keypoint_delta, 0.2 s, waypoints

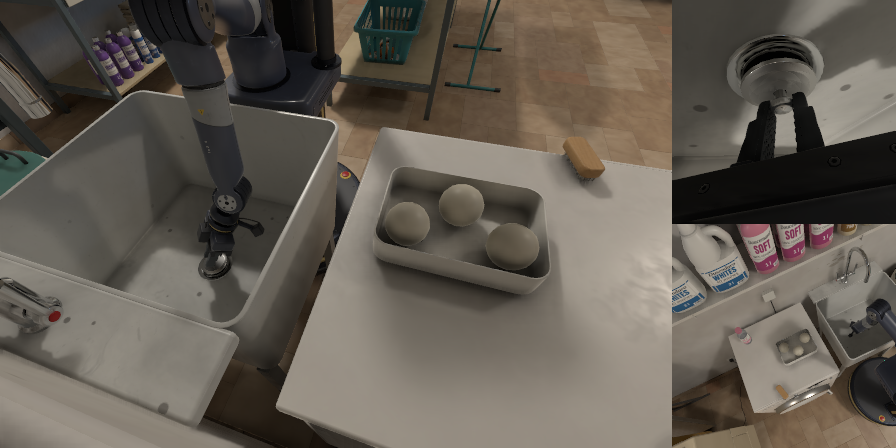R -354 693 431, -49 85 -20, 38 0 -92, 19. Camera 732, -3 79 61, 100 4 0

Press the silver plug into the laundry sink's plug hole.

R499511502507500481493500516
